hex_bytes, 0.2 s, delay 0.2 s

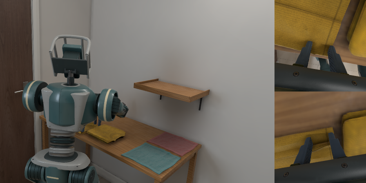R -261 721 1714, -2 100 -1, 79 1 -61, 37. L -363 724 1586, -1 100 0, 78 1 -62, 36. Base. Camera 754, 2 24 97, 100 -8 0

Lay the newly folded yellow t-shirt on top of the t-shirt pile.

80180080E800800800AAC800800800800800800ABB800800800
